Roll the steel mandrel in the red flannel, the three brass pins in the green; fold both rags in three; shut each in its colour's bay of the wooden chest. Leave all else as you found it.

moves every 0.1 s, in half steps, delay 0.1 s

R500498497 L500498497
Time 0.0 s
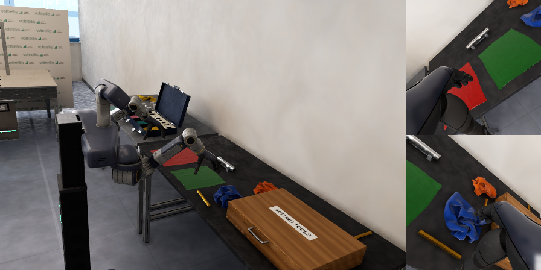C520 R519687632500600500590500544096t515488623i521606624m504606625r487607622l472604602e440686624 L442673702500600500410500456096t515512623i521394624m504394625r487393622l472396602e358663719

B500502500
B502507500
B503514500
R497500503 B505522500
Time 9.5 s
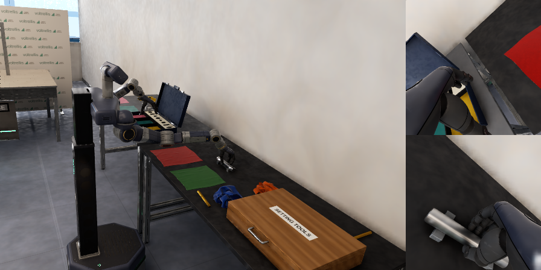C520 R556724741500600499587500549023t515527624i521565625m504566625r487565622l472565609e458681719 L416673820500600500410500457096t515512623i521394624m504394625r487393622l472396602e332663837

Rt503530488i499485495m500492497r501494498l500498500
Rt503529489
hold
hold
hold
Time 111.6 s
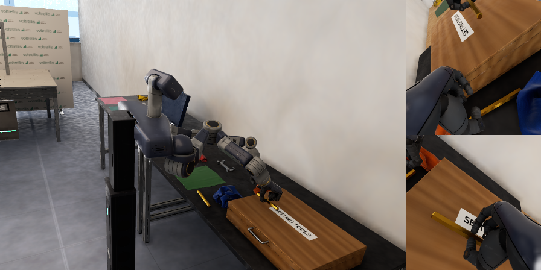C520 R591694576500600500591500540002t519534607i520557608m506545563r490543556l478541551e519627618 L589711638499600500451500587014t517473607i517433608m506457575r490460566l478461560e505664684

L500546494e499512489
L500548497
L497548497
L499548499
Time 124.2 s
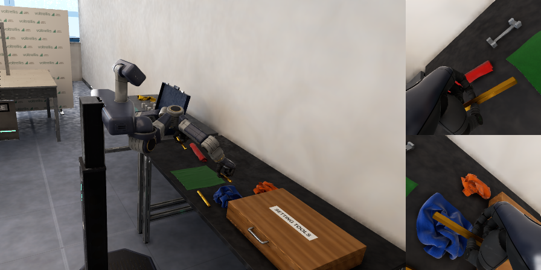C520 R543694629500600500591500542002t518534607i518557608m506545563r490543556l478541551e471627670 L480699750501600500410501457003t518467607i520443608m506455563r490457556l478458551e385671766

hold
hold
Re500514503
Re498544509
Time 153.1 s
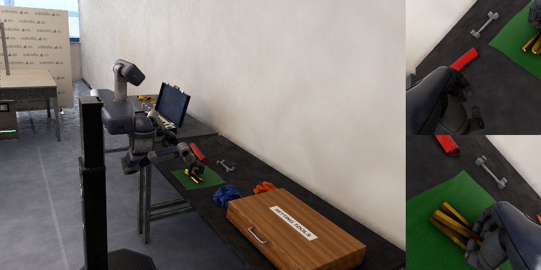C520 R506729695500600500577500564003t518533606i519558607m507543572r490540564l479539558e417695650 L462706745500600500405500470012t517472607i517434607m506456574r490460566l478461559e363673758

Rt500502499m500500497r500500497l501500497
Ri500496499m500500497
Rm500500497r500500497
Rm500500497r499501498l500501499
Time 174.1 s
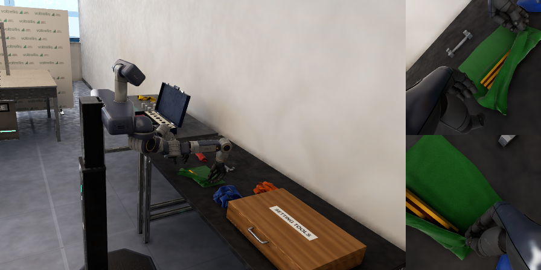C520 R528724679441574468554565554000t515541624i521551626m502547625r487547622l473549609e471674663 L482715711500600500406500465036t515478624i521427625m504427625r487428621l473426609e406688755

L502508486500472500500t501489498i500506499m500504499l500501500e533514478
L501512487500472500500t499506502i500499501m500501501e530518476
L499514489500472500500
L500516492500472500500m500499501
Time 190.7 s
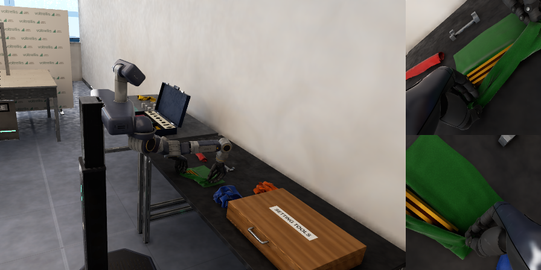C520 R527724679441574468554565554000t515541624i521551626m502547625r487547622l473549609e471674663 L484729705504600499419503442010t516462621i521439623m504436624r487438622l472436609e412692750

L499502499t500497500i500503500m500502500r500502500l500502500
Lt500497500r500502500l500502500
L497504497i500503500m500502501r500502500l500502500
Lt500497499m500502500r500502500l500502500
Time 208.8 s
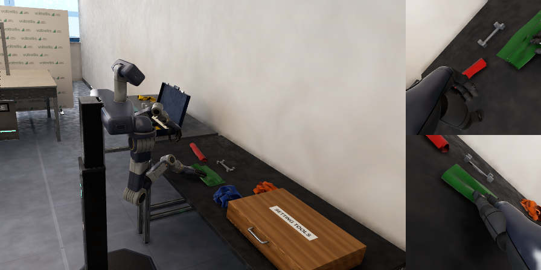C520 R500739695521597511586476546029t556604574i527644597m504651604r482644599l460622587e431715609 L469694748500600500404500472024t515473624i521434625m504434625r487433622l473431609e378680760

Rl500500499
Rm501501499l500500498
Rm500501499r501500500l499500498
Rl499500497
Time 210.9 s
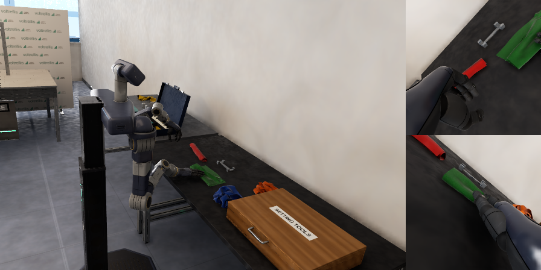C520 R498739693534592519581461543030t556604574i527644597m505654602r482645597l460623585e441715595 L469694748500600500404500472024t515473624i521434625m504434625r487433622l473431609e378680760

R500504497
R499504499
R499504499
R501504499
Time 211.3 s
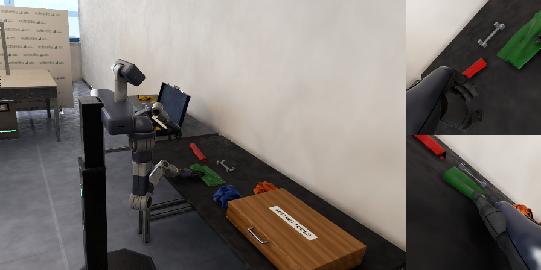C520 R497740693534592519581461543030t556604574i527644597m505654602r482645597l460623585e441715595 L469694748500600500404500472024t515473624i521434625m504434625r487433622l473431609e378680760

R507504501
R513504503
R513504506
R513504506m500499501
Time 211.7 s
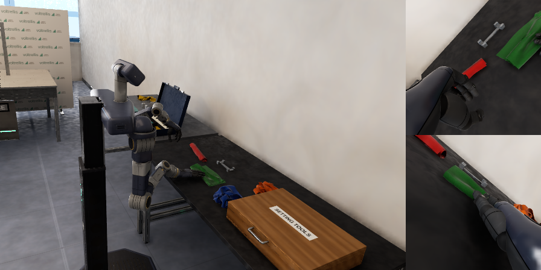C520 R499741694534592519581461543031t556604574i527644597m505654601r482645597l460623585e439715597 L469694748500600500404500472024t515473624i521434625m504434625r487433622l473431609e378680760

R514504505i500499500r501499501
R513504503i500499500
R512504505
R514504505
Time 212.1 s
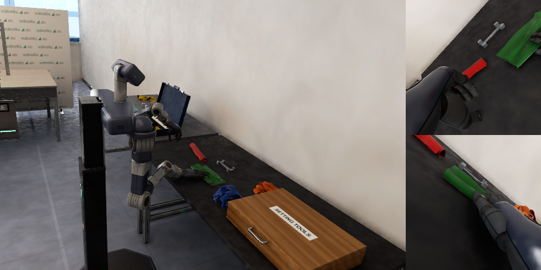C520 R502742695535592520581460543030t556604574i527644596m505653602r483646596l460623585e437715600 L469694748500600500404500472024t515473624i521434625m504434625r487433622l473431609e378680760

R514504505r500498502
R512504505
R512504505i500499502
R514504505i500499501r499498502l500499502
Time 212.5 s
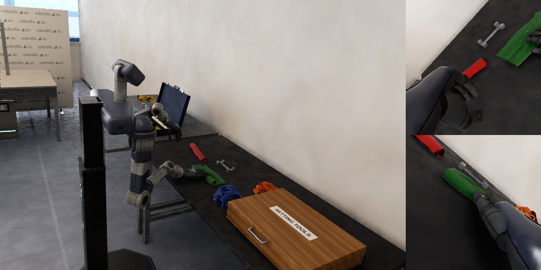C520 R505742697535592519581460543030t556604574i527644596m504653602r483645597l460623584e435715603 L469694748500600500404500472024t515473624i521434625m504434625r487433622l473431609e378680760

R514504505i500500501
R514504505r499498502
R513504503
R512504505i500499501
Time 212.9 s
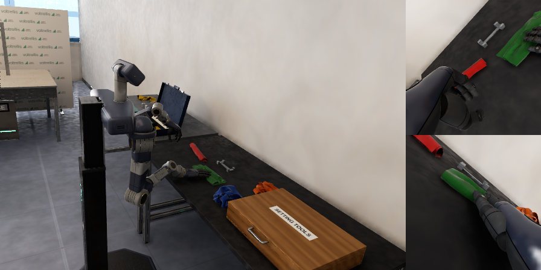C520 R508743699535592519581460543030t556604574i527644596m504653602r482644598l460624584e433715608 L469694748500600500404500472024t515473624i521434625m504434625r487433622l473431609e378680760

R514504505m500500499l499498502
R514504505
R514504505r500500501
R514506505
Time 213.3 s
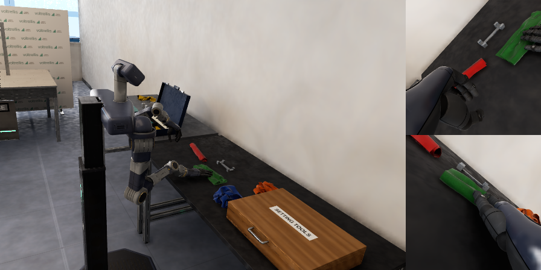C520 R511743700535591520580460543029t556604574i527643597m504653602r482644598l460623585e432715610 L469694748500600500404500472024t515473624i521434625m504434625r487433622l473431609e378680760

R514506505m500501500l500499502
R514504505r500499501
R514506505l500498503
R514506505m501500500l500499501
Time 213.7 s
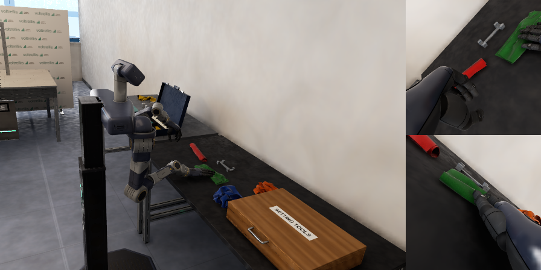C520 R514743702536591520580459543030t556604574i527643597m504654602r482645598l460624584e431714616 L469694748500600500404500472024t515473624i521434625m504434625r487433622l473431609e378680760

R513506503
R510506501
R504506501m501500500
hold
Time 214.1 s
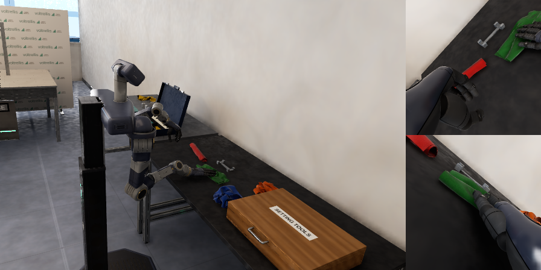C520 R517743703536591520580459543030t556604574i527643597m504654602r482645598l460623585e431713618 L469694748500600500404500472024t515473624i521434625m504434625r487433622l473431609e378680760

Rt500500501m501500500
Rr501499501
R500494497499500501500l500500499
R500484497l500500499
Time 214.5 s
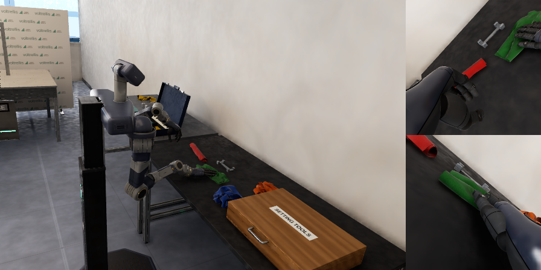C520 R517742703536591520580459543029t556604574i527643597m504653602r482644598l460623586e431713618 L469694748500600500404500472024t515473624i521434625m504434625r487433622l473431609e378680760

R499468499499498504500t501500500r500500499l500500499
R500450497499500507500r500501499l500502498
R501442493496500510500
R502442489494500513500t498501500m499500500
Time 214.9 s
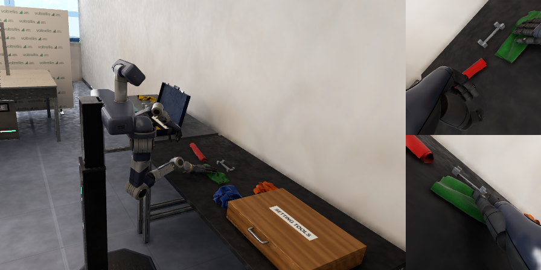C520 R517735703532593518582463544030t557604574i527643597m505653602r483645598l460621587e431712622 L469694748500600500404500472024t515473624i521434625m504434625r487433622l473431609e378680760

R505444480492500515500t499500500l500502498
R507446471491500516500l500501498
R506448463491500516500
R507448456492500515500
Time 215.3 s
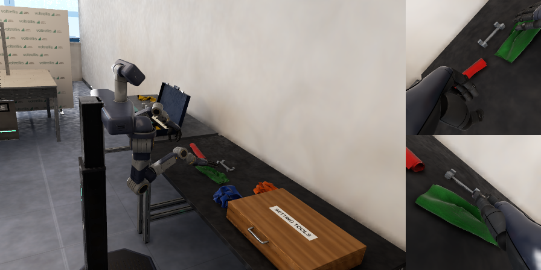C520 R518723698521597512585475546030t555604574i527643597m504653602r483645597l461623586e432710631 L469694748500600500404500472024t515473624i521434625m504434625r487433622l473431609e378680760

R508452449491500513500l499501499e510482543
R509456441490500515500e513480546
R508462443492500515500l499502498
R507472453495500512500l500502498
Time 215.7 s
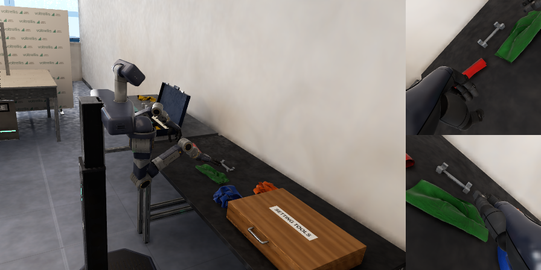C520 R519713687511599506587488547030t556604574i527643597m504653602r483645597l460623586e435706639 L469694748500600500404500472024t515473624i521434625m504434625r487433622l473431609e378680760

R504484469496500507500
R501492484
hold
hold
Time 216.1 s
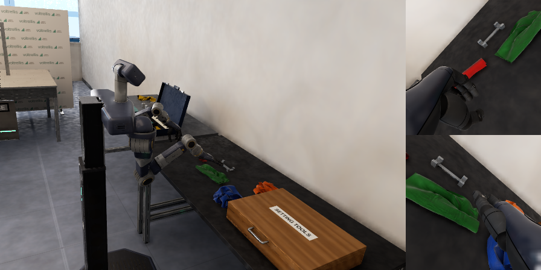C520 R520710681506600504588493548030t556604574i527643597m504653602r483645597l460624584e437705641 L469694748500600500404500472024t515473624i521434625m504434625r487433622l473431609e378680760

Rl500499501
Rt510493504i499495505m500498502
Rt523468520i497486513m500489510r501494506l501498503
Rt515438539i495472523m500476518r502485514l503495506
Rt481413546i495470521m500463519r504472520l507489512
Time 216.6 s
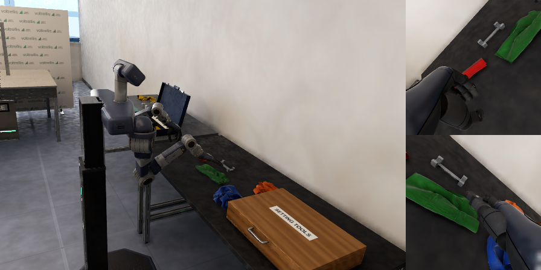C520 R520710681506600504588493548044t576578591i524631610m504643612r484639603l461622587e437705641 L469694748500600500404500472024t515473624i521434625m504434625r487433622l473431609e378680760

Rt442411533i497479513m500467513r503476515l509488512
Rt448442514i499486506m500477506r502484509l508487511
Rt464469499m500489502r501487505
Rt486489497i500497501l502496503
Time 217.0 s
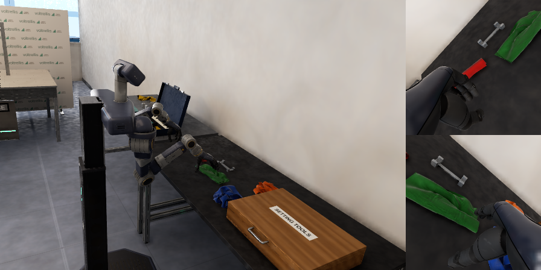C520 R520710681506600504588493548096t522493625i521604625m504608625r487614620l470607600e437705641 L469694748500600500404500472024t515473624i521434625m504434625r487433622l473431609e378680760

Rt493504500i500497501m500494500r501489502l502495503 L501498496t500504500i500496500m500496500r500496500l500496500
R504498498500498500500t497515501i500490500m500488500r500486500l502490506 L508498494t500508500i500492500m500492500r500492500l500492500
R510498501499496501500t499515501m500488500r500488500 L518500489
R516498503499496501500t500512500i500491499m500488500r500488500 L529500486
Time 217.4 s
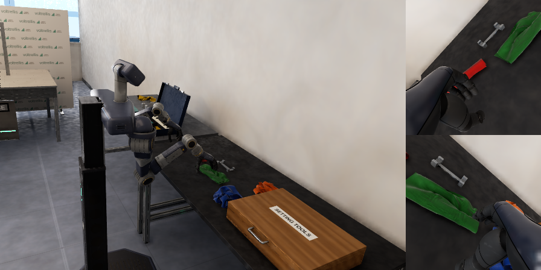C520 R521710682506600503587494549078t515502625i521593626m504597625r487597621l472598606e438704643 L471694747500600500404500472037t515479625i521427625m504427625r487427622l473425609e380680761

R520496505499494501500t500510500i500492499m500488500r500487500l500493503 L537502482
R520496505499494501500t500511500i500489500m500488500r500488500l500492503 L540502479501498499500
R520496505499494501500t500512500i500488500m500488500r500488500l500491502 L540504479
R521498503499492501500t500504500i500489500m500488500r500489500l500487501 L539504481500498500500
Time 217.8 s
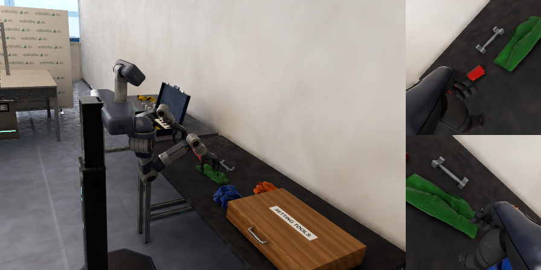C520 R526709683504600502585496553053t515515625i521582625m504583625r487583622l472588609e442702647 L480695744500600500404500471040t515481624i521426625m504426625r487425622l473424609e390679763

R523498504500492503500t500506499i500497500m500498500r500495500l500491500 L539504484
R522498506500494503500t499500500i500498500m500498500r500498500l500499500 L539506484
R522498506499494501500t500499500i500499500r500498500l500497500 L539508484
R521498503499494501500t501509498i500492499m500494499r500498500 L539508484501498499500e538492502
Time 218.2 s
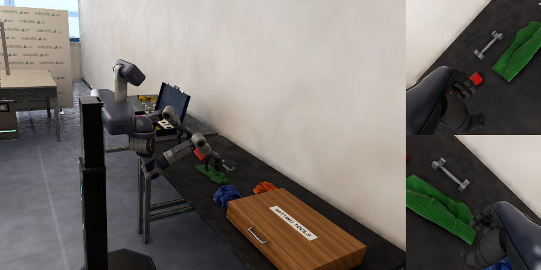C520 R531709685502600501582498558045t515518624i521577625m504578625r487577622l472581610e447699650 L488697741499600500404499470040t515481624i521426625m504426625r487425622l473424609e399678763

R521498503499494501500t500502500i500498500m500497500l500498500 L539506484e537490501
R522498506499494501500t500508499i500496500l500498500 L539508484e537494498
R523498504499494501500t499496501i500502501 L537508485500498500500
R523498504499494501500i500501500 L538510488
